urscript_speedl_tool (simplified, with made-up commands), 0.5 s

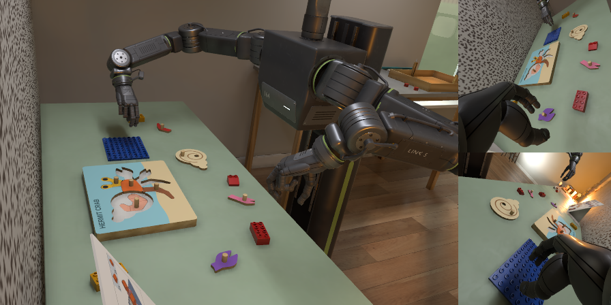R -271 494 1215, 0 100 0, 51 0 -86, 35, tips 13 15 104, 20 63 105, 5 63 105, -8 33 55, -18 33 50. L 170 391 662, 0 100 0, 94 0 -35, 35, tips 13 -16 105, 20 -63 105, 5 -63 105, -8 -34 55, -18 -33 49. Base. Camera 573, 5 42 90, 99 -12 0

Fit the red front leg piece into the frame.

right: speedl(in_tool([0.002, 0.000, -0.001, 0.00, 0.00, 0.00]), a=5)
right: rq_move(142)
right: set_thumb([0.000, 0.000, 0.000])
right: set_index([0.000, 0.000, 0.000])
right: set_middle([0.000, 0.000, 0.000])
right: set_ring([0.000, 0.000, 0.000])
right: set_little([0.000, 0.000, 0.000])
left: speedl(in_tool([0.002, 0.001, -0.001, 0.00, 0.00, 0.00]), a=5)
left: rq_move(146)
left: set_thumb([0.000, 0.000, 0.000])
left: set_index([0.000, 0.000, 0.000])
left: set_middle([0.000, 0.000, 0.000])
left: set_ring([0.000, 0.000, 0.000])
left: set_little([0.000, 0.000, 0.000])
set_base([-0.085, 0.002, -0.274])
